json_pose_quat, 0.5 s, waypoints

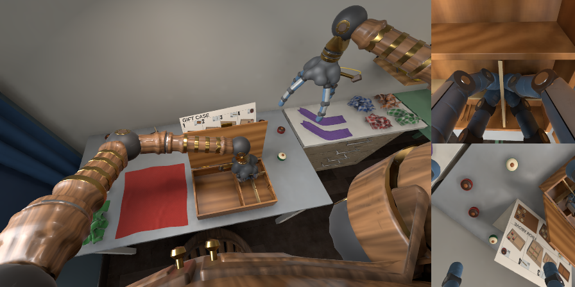R 584 -503 415, 0 0 -100, 0 100 0, 195, tips 0 -110 179, 109 0 179, 0 109 179, -109 0 179. L 430 -249 76, -5 -24 -97, 73 65 -20, 2, tips 0 11 177, 12 -1 177, 2 -11 178, -10 1 177. Base. Camera 107 -18 910, 55 -11 -83, -19 -98 0
{"right": {"position": [0.584, -0.503, 0.415], "rotation": [0.001, 0.000, -1.000, -0.001], "gripper": 0.195, "thumb": [0.000, -0.110, 0.179], "index": [0.109, 0.000, 0.179], "middle": [0.000, 0.109, 0.179], "ring": [-0.109, 0.000, 0.179]}, "left": {"position": [0.430, -0.249, 0.076], "rotation": [0.024, 0.397, 0.909, -0.122], "gripper": 0.002, "thumb": [0.000, 0.011, 0.177], "index": [0.012, -0.001, 0.177], "middle": [0.002, -0.011, 0.178], "ring": [-0.010, 0.001, 0.177]}, "base": [0.000, 0.000, 0.000]}

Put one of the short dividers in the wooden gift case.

{"left": {"position": [0.430, -0.249, 0.065], "gripper": 0.000, "thumb": [0.001, -0.011, 0.162], "index": [-0.021, 0.005, 0.152], "middle": [-0.002, 0.022, 0.153], "ring": [0.019, -0.005, 0.156]}}
